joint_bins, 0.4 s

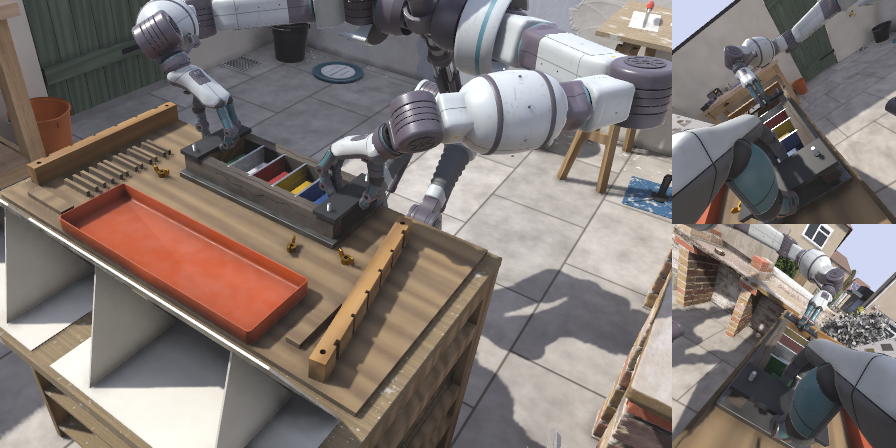R joints 111 55 -65 100 114 -75 -48, 719 -188 904, 0 8 -100, 0 100 8, 49, tips 22 24 153, 30 93 154, 6 93 154. L joints -42 123 79 100 130 -60 -57, 718 183 904, 1 -8 -100, -1 100 -8, 49, tips 21 -24 153, 30 -93 154, 6 -94 154. Torso joints 274. Base. Camera 1564 713 1571, -67 -44 -60, -58 81 4

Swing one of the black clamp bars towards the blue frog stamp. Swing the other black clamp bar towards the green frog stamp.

129 128 128 128 128 127 129 73 128 128 128 128 128 128 128 128 128 129 128 128 128 128 127 129 73 128 128 128 128 128 128 128 128 128 128 128 128 128
